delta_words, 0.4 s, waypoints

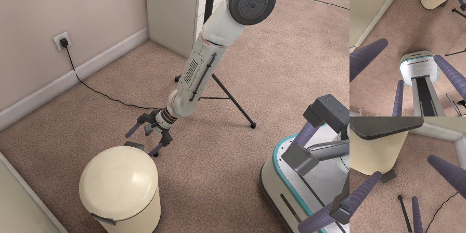R -124 797 513, -65 73 -20, -74 -67 -2, 116. L 219 335 133, 0 100 0, -37 0 93, 116. Camera 1075, 1 78 63, 100 -1 0

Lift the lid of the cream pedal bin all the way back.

R left 5 up 26 near 1 tipaway 0 L right 0 tipaway 0
